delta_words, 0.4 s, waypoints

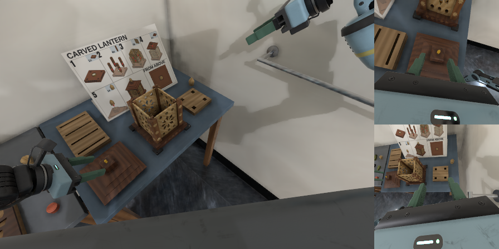R 191 188 466, -60 70 38, 55 1 84, 55. L -288 462 196, 44 72 53, 76 1 -65, 55. Base. Head -7 52. Camera 552, 0 79 62, 100 0 0

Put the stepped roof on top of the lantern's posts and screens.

R right 0 L right 22 down 27 away 22 tipaway 0 B500500500
